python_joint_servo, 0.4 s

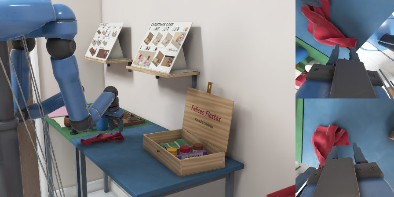R joints -32 14 96 0 -94 11, 499 41 83, 22 13 -97, 36 -93 -5, 50. L joints -11 -13 127 4 -102 -62, 372 144 84, 17 -10 -98, -95 -28 -14, 35. Torso joints 730. Base. Camera -522 -1534 662, 61 77 -21, 78 -62 -1
right.servo_j([-0.553, 0.236, 1.668, -0.003, -1.641, 0.189])
right.gripper.move(0.050)
left.servo_j([-0.196, -0.235, 2.210, 0.062, -1.786, -1.078])
left.gripper.move(0.035)
torso.move(0.730)
base.move(0.000, 0.000, 0.000)

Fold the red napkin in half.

right.servo_j([-0.551, 0.235, 1.669, -0.002, -1.639, 0.189])
left.servo_j([-0.098, -0.138, 2.140, 0.089, -1.797, -0.880])
left.gripper.move(0.050)
